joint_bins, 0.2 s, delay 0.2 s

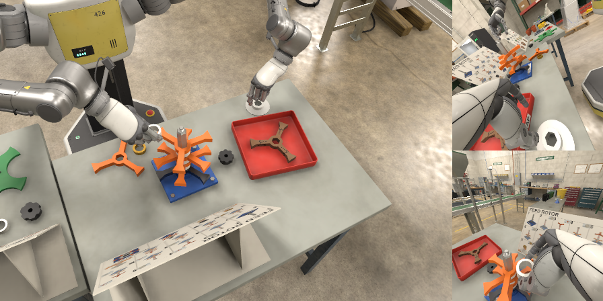R joints 106 57 -86 94 -77 42 -120, 625 29 243, -12 52 -84, 98 22 -1, 21, tips 14 24 134, 17 74 136, 7 49 68, -11 47 60. L joints 84 101 -86 109 138 -57 -57, 516 429 86, -2 -6 -100, -38 93 -4, 36, tips 13 -15 134, 16 -87 136, 7 -47 80, -11 -44 71. Torso joints 553. Base. Camera 1185 -99 997, -47 30 -83, 46 89 6

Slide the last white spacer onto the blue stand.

129 116 129 117 128 129 128 15 128 128 128 128 128 128 128 128 128 128 128 128 127 129 128 128 127 126 122 88 128 128 128 128 128 128 128 128 128 128 128 128 128 128 128 128
